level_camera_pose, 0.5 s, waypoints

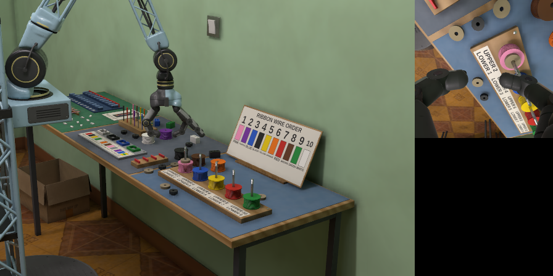R -140 677 2109, 2 100 -8, 99 -1 11, 42, tips 0 -34 158, 30 125 157, 0 31 160, -30 125 157. Base. Camera 821, 0 31 95, 100 -1 0
R465669777502600492599499511042t500500500i500500500m500500500r500500500 B500500500

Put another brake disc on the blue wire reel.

R457680779491599492566500425042r500499501
